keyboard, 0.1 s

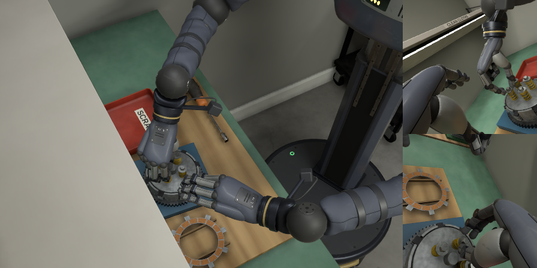R -82 1000 589, 0 100 0, -35 0 -94, 15, tips 16 32 124, 23 62 125, 6 63 126, -10 41 60, -21 39 55. L 14 932 487, -56 78 26, 71 62 -33, 96, tips 15 12 123, 21 -106 124, 4 -106 125, -13 -107 122, -28 -104 102. Base. Camera 1117, 0 82 57, 100 0 0

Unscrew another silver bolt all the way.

R> e13 middle 1 0 0 little -1 0 2
